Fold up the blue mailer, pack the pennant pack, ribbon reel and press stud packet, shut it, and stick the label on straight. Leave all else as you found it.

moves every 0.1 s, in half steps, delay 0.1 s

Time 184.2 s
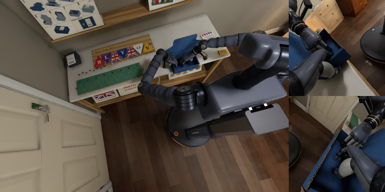C570 R564758411500600500403500475030t515525625i521570626m504570625r487570621l473572609e659681404 L532758404497600500400497494004t516456622i521436624m504437623r488440621l473436609e477705336

R504494502t501486500i501514500m500509500r500509500l500509500 L504508499499498491500l500499500
R505468507t501477499i501522499m500515500r500514501l500513500 L505500497499494481500r500501500
R502436521501504502500t500484499i500515499m500512500r500512500 L501498509500492483500
R506420530500510500500t500496500i499502500e520452508 L493498529502492492500
R514424531500518500500i499495500l500503500e523450506 L490498543t499492497m501504498l500501500
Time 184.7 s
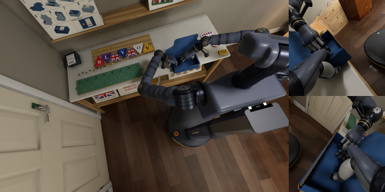C570 R565749414500600501403500477066t515506624i522590625m504583625r487583622l473584609e661678404 L533757406507600500401507490005t516456622i520435625m504437623r488438621l473435609e476706333

R521438527500526500500t500503500r500501500e532454500 L490500546500498500500i500506498
R524456520498532501500t500502500e534464496 L493500532t499496499i500504499m500503499
R522472511498532501500 L496500512
R521482505500532500500 Li500503499
R521486505500532500500 Li500504499
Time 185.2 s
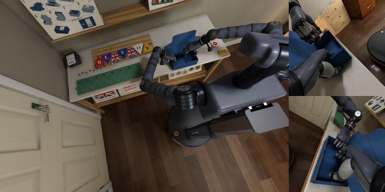C570 R571735420499600500400499503060t515509624i521585625m504584625r487585621l472587609e669667404 L531757414507600500401507488005t515457623i521435625m504437624r488438621l473436609e480705339

R513490505500522500500
Lt499495498
hold
hold
Lr500502499
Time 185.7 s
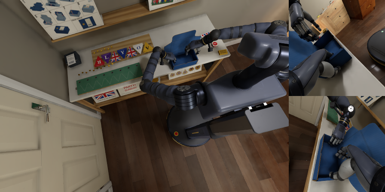C570 R573734420499600500401499516060t515509624i521585625m504584625r487585621l472587609e673664403 L531757414507600501401507488005t515456623i521435625m504437624r488438621l473436609e480705339

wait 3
R502500499 Lt500495498
R502502499
R502502499
hold
hold
R521498505500516500500t500494500i500505500m500506500r500506500l500505499 Lt500497499i500502499m500502499r500501500
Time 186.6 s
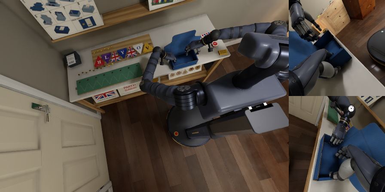C570 R573734420500600500401499516060t515509624i521585625m504584625r487585621l472587609e673665403 L531757414507600501401507488005t515457622i521435625m504437624r488439621l473436609e480705339

R542498512500532500500t500490500i500510500m500510500r500510500l500509498 Lt500499500i500501500m500501500
R551498514500538500500 Lt500501500i500499500m500499500r500499500l500499500
R549498512500538500500 Lt500503500i500498500m500497500r500497500l500497500
R548496513500538500500 L500500500t500504500i500496500m500496500r500496500l500496500
R548498513500538500500e534500479 L500496500500498500500t500508500i500494500m500494500r500494500l500494500
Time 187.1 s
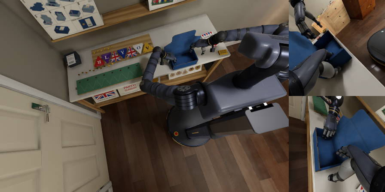C570 R584734423499600500410499544079t515500624i521594625m504594625r487594621l472595607e682665399 L531757414507600501401507488010t516459623i521433625m504435624r487437621l473434609e480705339

R548498513499536498500 L500474500501492497500t500521501i500486500m500486501r500488500l500487500
R549498515499536498500 L497450499501484494500t500528502i500480501m500480502r500484501l499480500
R551498514500538500500 L499440498501478494500t499532501i500475500m500477501r500478501l500481499
R551498514502538499500 L501442497501474497500i500484500m500483500r500483500l500487498e471480479
R552498516501536497500 L502450492500470500500t500512500i500495500m500493500r500488499l500494498
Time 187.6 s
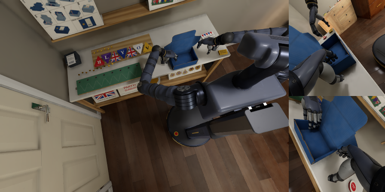C570 R598733427500600500432500573080t515499624i521594625m504594625r487595621l472596607e691666393 L531747413510599502404510475070t515493625i521406626m504409626r487413623l472410609e476704336

R553498517499536498500 L503456486499470503500i500502500m500499500l500495498
R557498519500536500500 L504462485498470504500l500497499
R562498523500536500500 L504468485498472504500
R573498533500530500500 L505480489498484501500
R578498546500522500500e531482471
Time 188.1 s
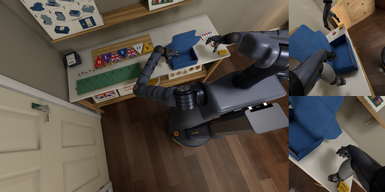C570 R614732433500600500460500592080t515499624i521594625m504594625r487595621l472596607e698666386 L532736410506600504414507450079t515500625i521406626m504405625r487406622l473405607e469700330

R563500571499512498500 L500500500500500500500
R540500594
R519500603500500500500
R510498607
R504498606
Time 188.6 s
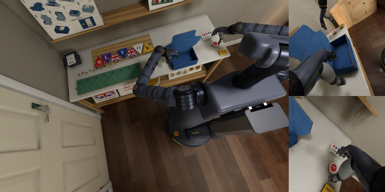C570 R626732456500600499467501595080t515499624i521594625m504594625r487595621l472596607e699664386 L532736410506600504414507449079t515500625i521406626m504405625r487406622l473405607e469699330

R499504602e446502544
R492526588
R489544568
R492534537
hold
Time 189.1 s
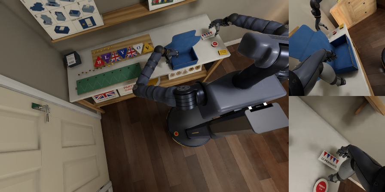C570 R625738479500600499467501595080t515499624i521594625m504594625r487595621l472596607e685667397 L532736410506600504414507449079t515500625i521406626m504405625r487406622l473405607e469699330

R500500500
hold
hold
hold
hold
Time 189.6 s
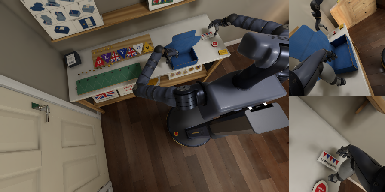C570 R625739480500600500467500595080t515499624i521594625m504594625r487595621l472596607e683668398 L532736410506600504414507450079t515500625i521406626m504405625r487406622l473405607e469699330

hold
hold
hold
R496528505
R493556514500502500500
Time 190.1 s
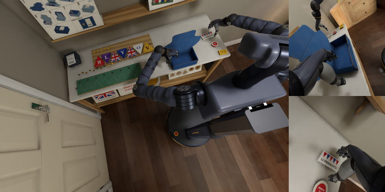C570 R625739480500600500467500595080t515499624i521594625m504594625r487595621l472596607e683668398 L532736410506600504414507450079t515500625i521406626m504405625r487406622l473405607e469699330

R490562521
R491552526 L500500500
R491542523
R494534519
R496530515
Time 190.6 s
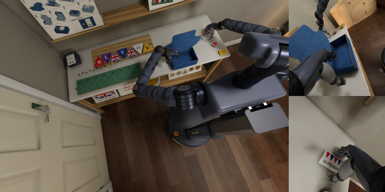C570 R623754485500600499468501595080t515499624i521594625m504594625r487595621l472596607e674676401 L532736410506600504414507450079t515500625i521406626m504405625r487406622l473405607e469699330

R498526511e477510506
R499514506
hold
hold
hold
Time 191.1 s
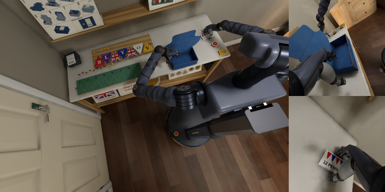C570 R622758487500600500468500595080t515499624i521594625m504594625r487595621l472596607e669678402 L532736410506600504414507450079t515500625i521406626m504405625r487406622l473405607e469699330

hold
Rt500508500i500490500m500492500r500491500l500495502 L480496485499484503500
Rt500512500i500487500m500488500r500487500l500491502 L461490471496468505500
R499498498t500512500i500487500m500488500r500488500l500491502 L453486467496462505500
Rt500511500i500488500m500488500r500488500l500487501 L453488467497462502500
Rt500510500i500495500m500495500r500495500l500493500 L453488469497464502500
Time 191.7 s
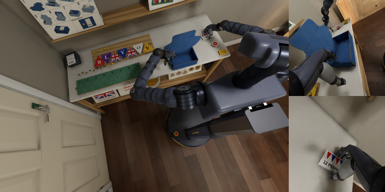C570 R622758487500600500468500595058t515510624i521582625m504583625r487583621l472587609e669678402 L525734405503600503425504434079t515500625i521406626m504405625r487405622l473405607e464696322

Rt500502500i500499500m500501500r501500500l500494500 L453488469495464503500
Rt500510499i500498500m500500499r500499500 L454488468495464503500
R502496499t500516498i500494499m500498499 L454488468495464503500
R503478493500498500500t500518498i500492499m500496499 L454488468495462503500
R505454487t500518498i500489499m500493499l500498500 L454488468495462503500
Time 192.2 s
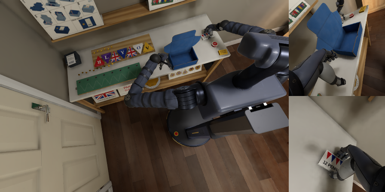C570 R622758487500600500468500595054t516512624i521580625m504581625r487580622l472578609e669678402 L512731396500600500452500412079t515500625i521406626m504405625r487405622l473405607e458689308

R512432475 L453488467494464502500
R515422461500498500500i500489499l500498500 L455488470494466502500
R515414458 L473494482497478502500
R514420457e553452478
R513448433500498500500 L500500500
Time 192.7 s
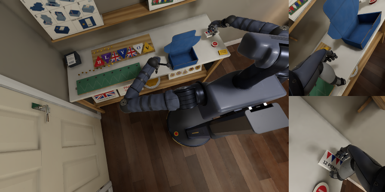C570 R625740479500600500467500594053t516512625i521579625m504580625r487580622l472575609e683669397 L501728389499600495482495402079t515500625i521406626m504406625r487405622l473405607e454681299

R510480404500494500500
R507494389497492499500
R501496388497492499500
R491498390498494501500
R478498394498494501500t499518498
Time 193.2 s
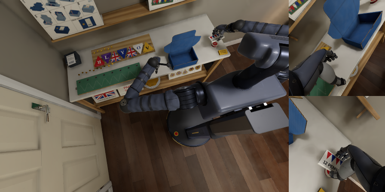C570 R627733455501600501462499593053t516512625i521579625m504580625r487580622l472575609e699664386 L501728389498600495482495402079t515500625i521406626m504406625r487405622l473405607e454681299

R454498411e505500494
R430502429e475508524
R409504451497500499500e451514548
R394506466497504499500
R390504473499506498500
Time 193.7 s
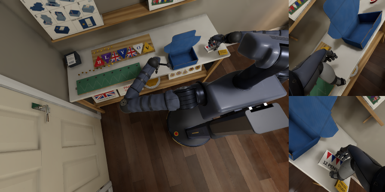C570 R613732433500600500460500592053t515512625i521579625m504580625r487580622l472575609e698666387 L501728388498600495482495402079t515500625i521406626m504406625r487405622l473405607e454681299

R392506472500506500500
R394504473500508500500e401522553
R394506473500510500500
R393506474500510500500
R393508471500510500500
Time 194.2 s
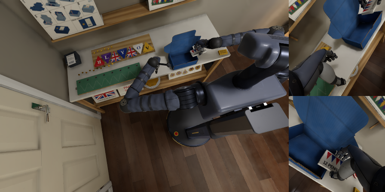C570 R583734426500600500467500594053t515512625i521579625m504580625r487580622l472575609e672673402 L501728389498600495482495402079t515500625i521406626m504406625r487405622l473405607e454681299

R394506473500510500500e383520520
R403508474500510500500e389514511
R438504484
R479500495501502502500
hold
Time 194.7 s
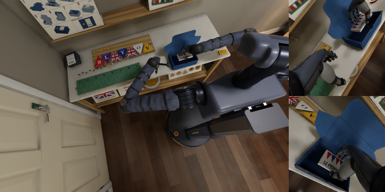C570 R557736419501600499475501597053t515512625i521579625m504580625r487580622l472575609e644678407 L500728389499600495482495402079t515500625i521406626m504406625r487405622l473405607e454681299

hold
R502500499500500500500
hold
R498506501
R501538509
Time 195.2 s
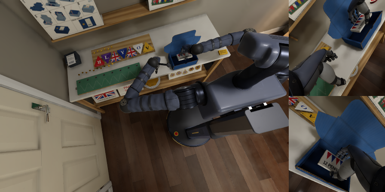C570 R558736419500600500476500597053t515512625i521579625m504580625r487580622l472575609e644679406 L501728389499600495482495402079t515500625i521406626m504406625r487405622l473405607e454681299

R500574514
R500586510500498500500e495538486
R499578503e494532487
R502554499e496524491
R502532499
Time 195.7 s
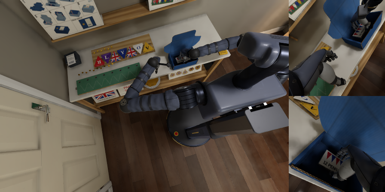C570 R557753421501600500475501597053t515512625i521579625m504580625r487580622l472575609e643686404 L501728389498600495482495402079t515500625i521406626m504406625r487405622l473405607e454681299

R503516501
hold
R500500500
hold
Rt500514498i500492499m501496499
Rt500505500i500497500m500499500r500499500
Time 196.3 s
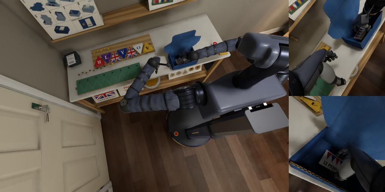C570 R558757421500600500475500597054t515511625i521579625m504580625r487580622l472575609e642689403 L501728389498600495482495402079t515500625i521406626m504406625r487405622l473405607e454681299

Rt500499500i500501500m500501500r500501500l500501500
Rt500498500i500502500m500502500r500503500l500503500
Rt500497500i500503500m500503500r500504500l500504500
Rt500496500i500504500m500504500r500505500l500505500
Rt500495500i500507500m500506500r500506500l500512499
Rt500497500m500505500l500511499
Rt500499500
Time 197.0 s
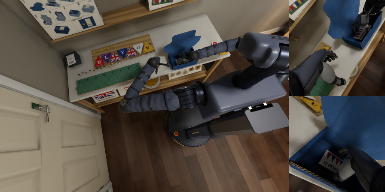C570 R558758421500600500475500597066t515505625i521587625m504586625r487587622l472587609e642689403 L501728389498600495482495402079t515500625i521406626m504406625r487405622l473405607e454681299

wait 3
R500498500
R500480500
R500460500
R502444499
R502434496e505464514
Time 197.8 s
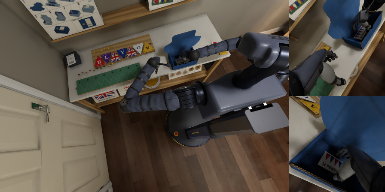C570 R557753421500600500475500597068t515505625i521588625m504588625r487588622l472591608e643687404 L501728389499600495482495402079t515500625i521406626m504406625r487405622l473405607e454681299

R501428494
R508430494
R546452507500494500500
R587476521500488500500e597472497
R606488527498488501500e615468487
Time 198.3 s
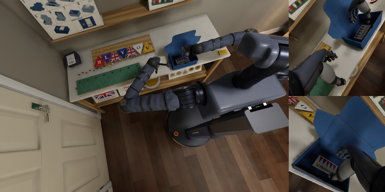C570 R562736421500600500473500596068t515505625i521588625m504588625r487588622l472591608e649678406 L500728389499600495482495402079t515500625i521406626m504406625r487405622l473405607e454681299

R608492528498488501500
R607492529500488500500
R604492528499490498500
R604492528499490498500e598472452
R607494529500492500500e592468447
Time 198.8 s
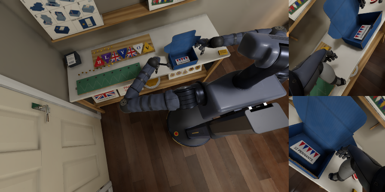C570 R591733429500600500463500593068t515505625i521588625m504588625r487588622l472591608e680671399 L501728389499600495482495402079t515500625i521406626m504406625r487405622l473405607e454681299

R607496529500494500500e584472443
R604496528e573478440
R604498531e564476442
R602500537500500500500
R597500550
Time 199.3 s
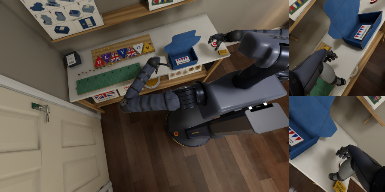C570 R620732437500600500458500591068t515505625i521588625m504588625r487588622l472591608e702664383 L501728389498600495482495402079t515500625i521406626m504406625r487405622l473405607e454680299

R585504561
R554524562
R526544555
R508534533
R501512512
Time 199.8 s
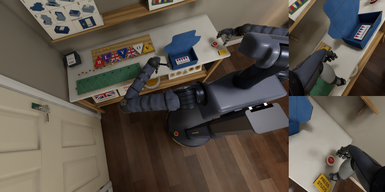C570 R638737452500600500458500591068t515505625i521588625m504588625r487588622l472591608e706663379 L501728389498600495482495402079t515500625i521406626m504406625r487405622l473405607e454681299

hold
hold
hold
hold
R497528507t500496500i500504500m500505500r500505500l500504499
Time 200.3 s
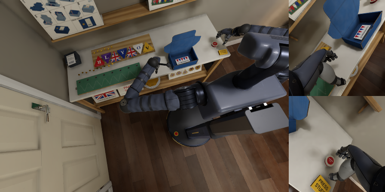C570 R638739453500600500458500591068t515505625i521588625m504588625r487588622l472591608e705664380 L501728389498600495482495402079t515500625i521406626m504406625r487405622l473405607e454681299

R495554513t500493500i500507500m500507500r500507500l500506498
R491560518
R490552524t500497500
R489544522e473516524
R491536518
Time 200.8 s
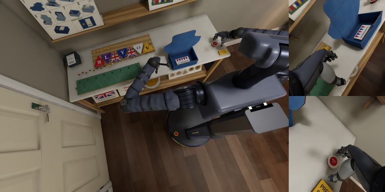C570 R637751457500600500458501591082t515498625i521595625m504595625r487595622l472596607e700669384 L501728389498600495482495402079t515500625i521406626m504406625r487405622l473405607e454681299

R493528514
R497526509
R499514506
hold
hold
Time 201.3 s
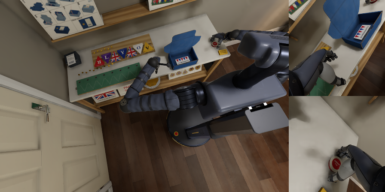C570 R635758461500600500458500591082t515498625i521595625m504595625r487595622l472596606e695672388 L501728389498600495482495402079t515500625i521406626m504406625r487405622l473405607e454681299

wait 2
Rt500508500i500492500m500492500r500492500l500493503
Rt500511500i500488500m500488500r500489500l500489503
Rt500511500i500489500m500488500r500489500l501489502
Rt500510500i500488500m500488500r500488500l500488500
Rt500510500i500495500m500495500r500494500l500496500
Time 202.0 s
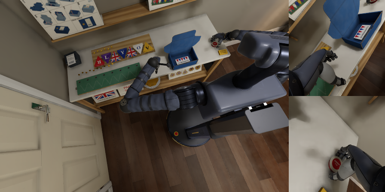C570 R635758461500600500458500591061t515508625i521584625m504584625r487585622l472585610e695672388 L501728389498600495482495402079t515500625i521406626m504406625r487405622l473405607e454681299

Rt500503500i500495500r500495500l500496500
Rt500502500i500498500r500496500l500496500
Rt500508499i500494499m500496499
Rt501516498i500492499m500495499l500498500
Rt501517498i500491499
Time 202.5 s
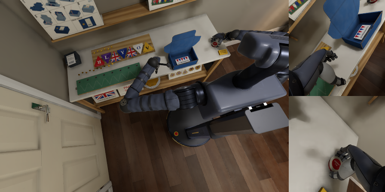C570 R635758461500600500458500591053t515511625i521579626m504580625r487575622l472576609e695672388 L501728389498600495482495402079t515500625i521406626m504406625r487405622l473405607e454681299

Rt501518498i499489499m501492499r500497500l500498500
Rl500497500
hold
hold
hold
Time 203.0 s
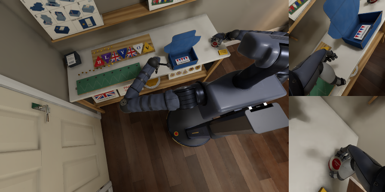C570 R635758461500600500458500591051t516512625i521578626m504579626r487572622l472573609e695672388 L501728389498600495482495402079t515500625i521406626m504406625r487405622l473405607e454681299

hold
R502488496
R504466492
R509442482
R515426468
R519418460
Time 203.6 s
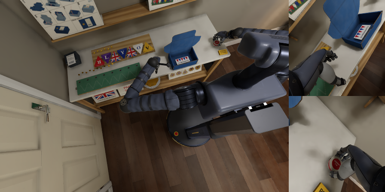C570 R636749458500600500458500591051t516512625i521578626m504579626r487572622l472573609e699669385 L501728389499600495482495402079t515500625i521406626m504406625r487405622l473405607e454681299

R517416462
R496432455
R461464442e510482490
R434486436
R423494436
